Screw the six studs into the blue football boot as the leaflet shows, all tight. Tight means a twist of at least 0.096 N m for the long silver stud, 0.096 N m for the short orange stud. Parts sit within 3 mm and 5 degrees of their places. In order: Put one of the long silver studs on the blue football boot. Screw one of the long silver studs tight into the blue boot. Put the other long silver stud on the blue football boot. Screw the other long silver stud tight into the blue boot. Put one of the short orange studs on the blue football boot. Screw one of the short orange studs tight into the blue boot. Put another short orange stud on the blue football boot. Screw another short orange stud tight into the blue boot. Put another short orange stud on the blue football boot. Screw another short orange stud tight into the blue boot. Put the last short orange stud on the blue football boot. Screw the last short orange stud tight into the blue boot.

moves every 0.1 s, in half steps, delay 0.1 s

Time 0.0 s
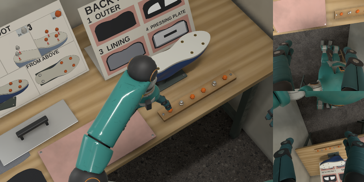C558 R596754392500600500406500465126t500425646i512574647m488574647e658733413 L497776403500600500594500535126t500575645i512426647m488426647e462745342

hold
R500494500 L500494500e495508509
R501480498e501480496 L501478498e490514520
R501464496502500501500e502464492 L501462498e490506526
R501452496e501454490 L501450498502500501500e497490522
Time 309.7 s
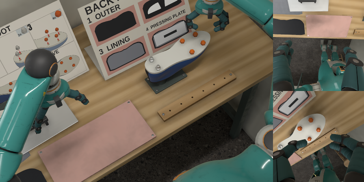C558 R550791494500600501600500497052t500465633i512534634m488534634e608755450 L440757396500600500586499551126t500575645i512426647m488426647e415734334

R505496489
hold
hold
hold
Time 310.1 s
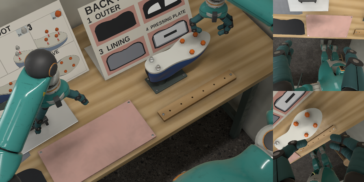C558 R553791489500600500600500497052t500465633i512534634m488534634e612754448 L440758396500600500586500551126t500575645i512426647m488426647e415734334

hold
hold
hold
hold
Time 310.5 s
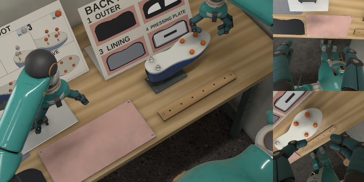C558 R553791490500600500600500497052t500465633i512534634m488534634e611755448 L440758396500600500586500551126t500575645i512426647m488426647e415734334

hold
hold
hold
hold
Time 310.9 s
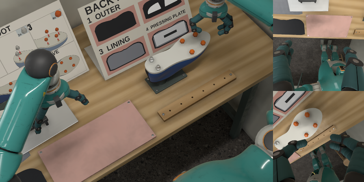C558 R553791490500600500600500497052t500465633i512534634m488534634e611755448 L440758396500600500586500551126t500575645i512426647m488426647e415734334

done
